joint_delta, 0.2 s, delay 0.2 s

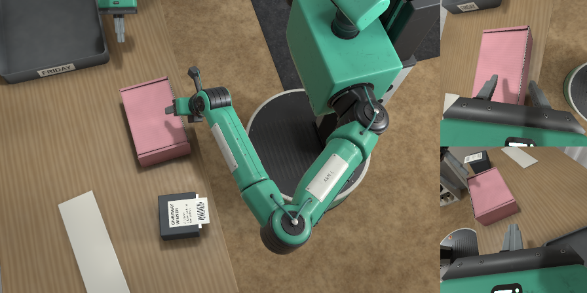R joints 84 55 -69 87 -59 71 -47, 670 -247 163, 18 74 -65, 97 -23 0, 0. L joints 105 39 -92 120 -99 62 -7, 547 36 138, 41 -42 -81, -90 -4 -43, 66. Torso joints 457. Base. Camera 589 653 1310, -10 -37 -92, -97 26 0

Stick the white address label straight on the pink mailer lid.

R500500500500500500500501 L521638482580471534420491 B500500500
